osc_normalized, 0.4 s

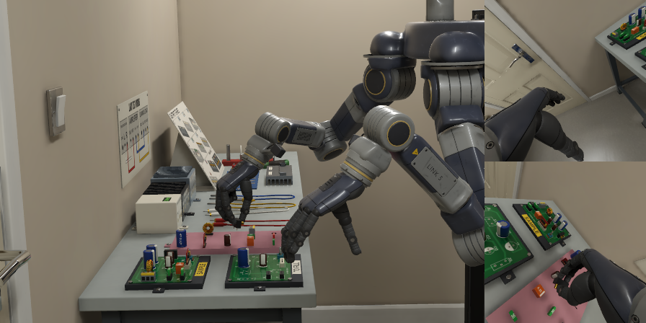R 483 -163 878, -2 0 -100, 98 21 -2, 8, tips 14 32 124, 24 54 126, 6 55 125, -10 42 56, -22 42 51. L 401 430 955, 0 0 -100, -100 0 0, 96, tips 15 12 123, 21 -106 124, 4 -106 125, -13 -107 122, -28 -104 102. Base. Camera 692 1740 1339, -12 -98 -17, -99 13 -3

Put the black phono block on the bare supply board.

[-0.071, 0.195, 0.006, 0.005, 0.024, 0.448, 1.00, 0.000, 0.000, 0.000, 0.000, 0.000, 0.000, 0.000, 0.000, 0.000, 0.000, 0.000, 0.000, 0.000, 0.000, 0.000, 0.000, 0.000, 0.000, 0.000, 0.000, 0.000, -1.00, 0.000, 0.000, 0.000, 0.000, 0.000, 0.000, 0.000, 0.000, 0.000, 0.000, 0.000, 0.000, 0.000, 0.000, 0.000, 0.000, 0.000, 0.000]
